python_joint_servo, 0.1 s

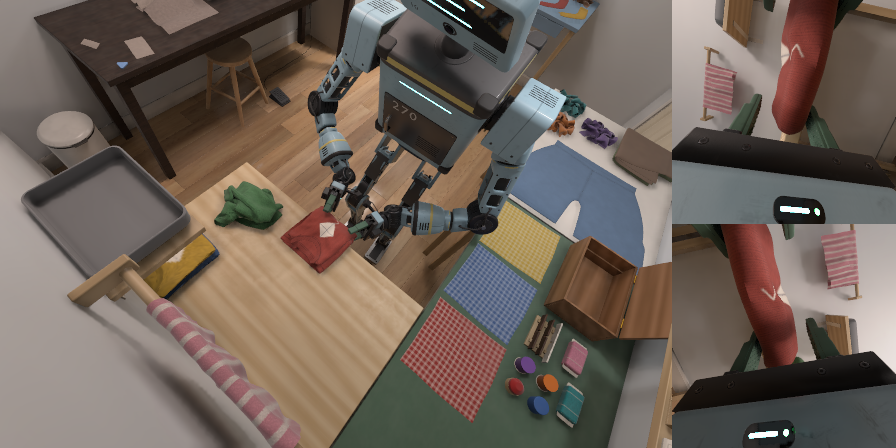R joints 27 27 -64 95 -101 -51 29, 429 -78 775, 95 28 15, -16 -1 99, 59. L joints 29 23 -66 91 -101 -49 29, 433 36 770, 93 -33 14, 14 -2 -99, 60. Torso joints 437. Base. Camera 904 183 1709, -44 -20 -87, -61 78 14
right.servo_j([0.471, 0.478, -1.117, 1.655, -1.771, -0.898, 0.510])
right.gripper.move(0.059)
left.servo_j([0.515, 0.399, -1.154, 1.590, -1.771, -0.858, 0.502])
left.gripper.move(0.060)
torso.move(0.437)
base.move(0.000, 0.000, 0.000)

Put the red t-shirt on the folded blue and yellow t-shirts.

right.servo_j([0.457, 0.486, -1.091, 1.707, -1.700, -0.854, 0.448])
right.gripper.move(0.055)
left.servo_j([0.498, 0.406, -1.123, 1.646, -1.693, -0.808, 0.423])
left.gripper.move(0.055)
